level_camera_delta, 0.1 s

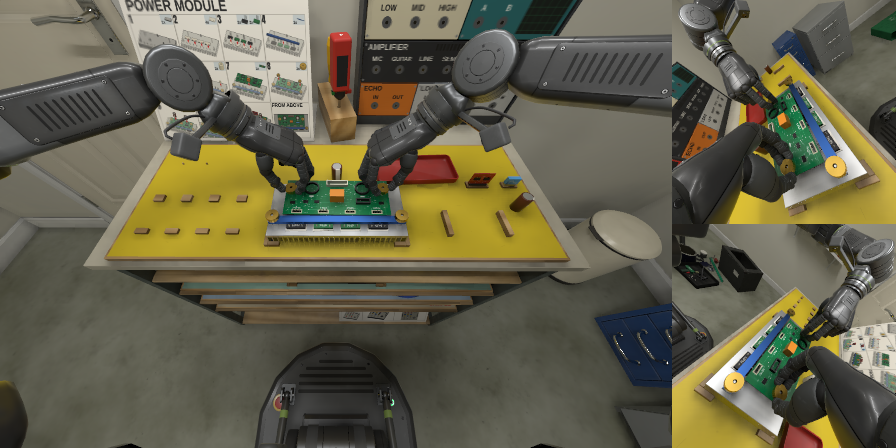R 94 334 302, 1 100 0, -100 1 -8, 16, tips 14 30 124, 24 60 126, 6 63 125, -9 41 57, -21 40 52. L -92 336 303, 1 100 0, -100 1 -9, 16, tips 16 -32 124, 24 -63 125, 6 -63 125, -10 -41 57, -21 -40 52. Base. Head 0 45. Camera 411, 0 84 54, 100 0 0

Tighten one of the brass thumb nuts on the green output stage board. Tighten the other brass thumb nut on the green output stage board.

R501500499500547501485t502512497i499494498m500493498r499501499l500500500 L500501500500547500485t501490497i499506498m500505498r500499499l500500500 B500500500
